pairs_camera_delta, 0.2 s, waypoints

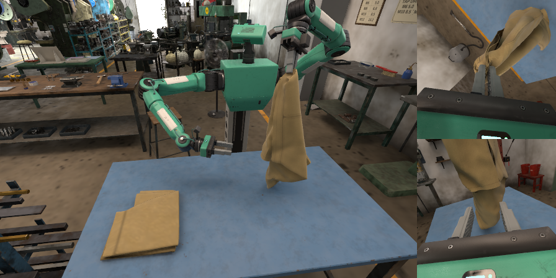R 93 44 912, 98 13 -16, -20 53 -82, 47. L 286 -238 715, -15 99 3, 74 9 67, 6. Base. Camera 1564, -1 -84 -54

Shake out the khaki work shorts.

R: position x=+0 y=+0 z=+0 | L: position x=+0 y=-1 z=+0 rotation rx=-0.2 ry=+0.1 rz=+0.0 grip=-1 | base forward=+0 left=+0 turn_left=+0.0
